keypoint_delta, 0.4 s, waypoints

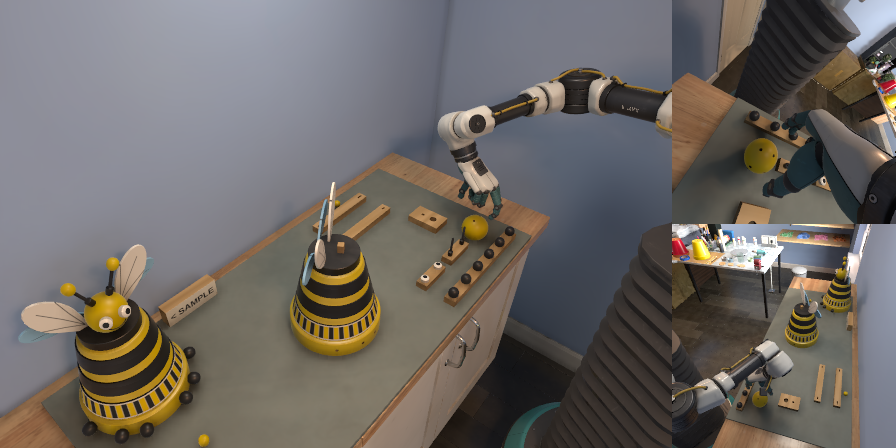R 371 802 1063, -2 100 7, 67 7 -74, 89, tips 15 -6 124, 24 99 126, 6 98 126, -10 40 66, -21 39 59. Base. Camera 928, -1 63 77, 100 1 0

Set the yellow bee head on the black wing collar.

R508515513501508474508494493t500500500i500500500m500500500r500500500l499500500 B500500500
